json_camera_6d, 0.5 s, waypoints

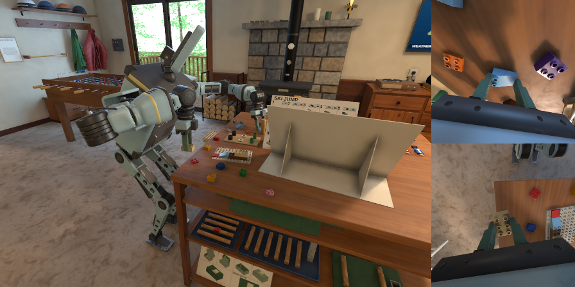R -114 10 892, 1 90 43, 22 -43 88, 31. L 302 -105 1439, 16 97 19, 83 -24 50, 47. Base. Camera 540, 0 -90 -43
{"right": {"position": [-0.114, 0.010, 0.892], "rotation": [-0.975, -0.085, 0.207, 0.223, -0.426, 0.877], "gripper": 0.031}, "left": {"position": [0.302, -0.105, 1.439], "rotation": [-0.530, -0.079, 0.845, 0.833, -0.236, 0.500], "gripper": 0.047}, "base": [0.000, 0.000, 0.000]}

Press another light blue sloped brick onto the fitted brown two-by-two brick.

{"right": {"position": [-0.115, 0.010, 0.892], "rotation": [-0.975, -0.085, 0.207, 0.223, -0.426, 0.877], "gripper": 0.000}, "left": {"position": [0.280, -0.130, 1.438], "rotation": [-0.529, -0.079, 0.845, 0.833, -0.235, 0.500], "gripper": 0.037}, "base": [0.000, 0.000, 0.000]}
